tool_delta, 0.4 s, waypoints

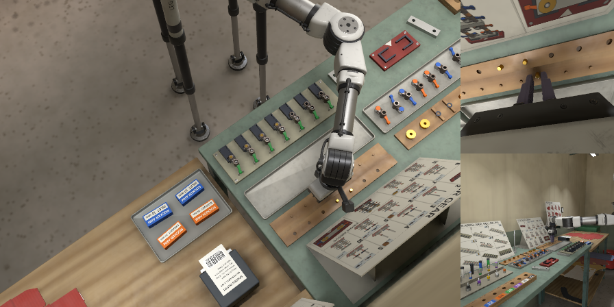R 190 1350 422, 0 100 1, -80 0 -59, 16. Base. Camera 2236, -5 93 37, 100 5 0

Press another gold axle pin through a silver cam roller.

R500500506 B500500500
